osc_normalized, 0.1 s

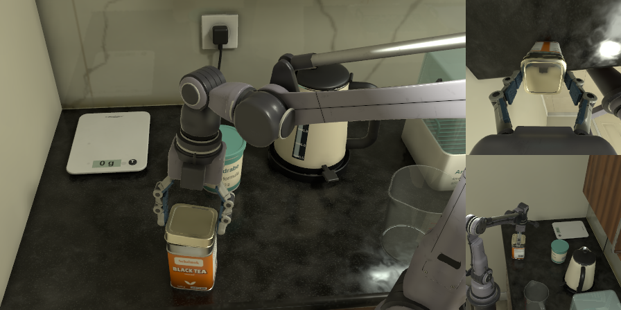R 351 45 132, 3 12 -99, -83 -55 -9, 81. Camera -45 426 714, 49 -60 -63, -77 -64 1

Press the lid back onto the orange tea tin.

[0.001, 0.007, -0.008, -0.049, 0.014, -0.001, -0.34]
